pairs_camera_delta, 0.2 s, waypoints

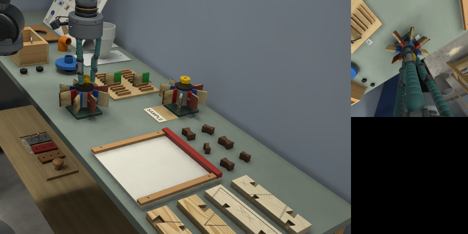R -283 -124 1352, -12 87 47, 67 42 -61, 33. Base. Camera 685, 12 -87 -47

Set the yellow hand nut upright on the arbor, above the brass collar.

position x=+0 y=+0 z=+1 rotation rx=-3.7 ry=+26.6 rz=+14.4 grip=-3 | base forward=+0 left=+0 turn_left=+0.0
